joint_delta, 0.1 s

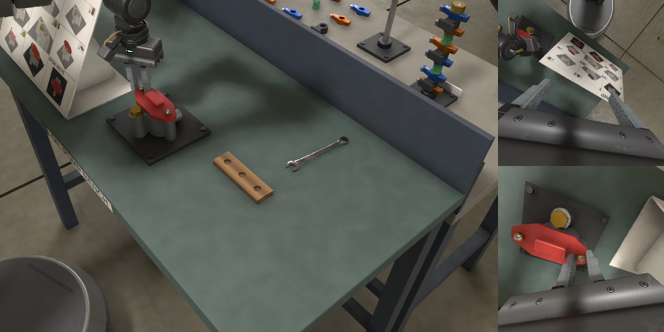R joints 84 39 -107 115 -73 -14 151, 435 -261 94, 0 0 -100, -24 97 0, 21. L joints 148 -7 -130 98 -33 51 -160, 458 -8 446, 0 0 -100, 0 100 0, 110. Torso joints 851. Base. Camera -260 -934 803, 61 34 -72, 50 -86 2

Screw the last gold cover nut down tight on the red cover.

R511498480499517503184500 L499500500500500499500500 T501 B500500500
